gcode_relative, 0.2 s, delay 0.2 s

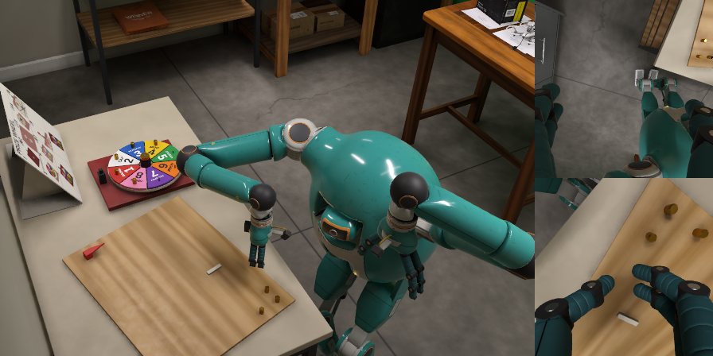R 332 -114 99, 2 0 -100, 82 57 2, 19, tips 0 -19 146, 12 17 147, -12 18 147. L 330 291 411, 0 0 -100, 0 -100 0, 126, tips 0 75 145, 12 -74 147, -12 -74 147. Base. Camera 1119 716 1426, -52 -54 -67, -73 68 3

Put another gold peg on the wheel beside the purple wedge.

T1 G91 G1 X0.0 Y0.0 Z0.0 A0.0 B0.0 C0.0 S18.8
M100 (base) 7.5 26.0 -1.5
